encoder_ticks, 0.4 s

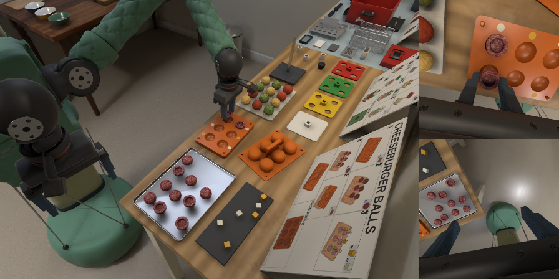R joints 116 22 -86 102 -64 98 -98, 637 78 1139, 0 0 -100, 0 -100 0, 110. L joints 21 117 -28 124 108 -72 32, 490 607 912, 0 0 -100, 20 -98 0, 35. Torso joints 489. Base. Camera 1010 108 1579, -52 41 -75, 65 76 -4
3368,2299,1068,3207,1325,3159,938,110,2287,3375,1730,3459,3282,1224,2409,35,489,0,0,2048

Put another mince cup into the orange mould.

3369,2299,1068,3208,1325,3160,939,110,2286,3373,1726,3460,3277,1228,2411,31,489,0,0,2048
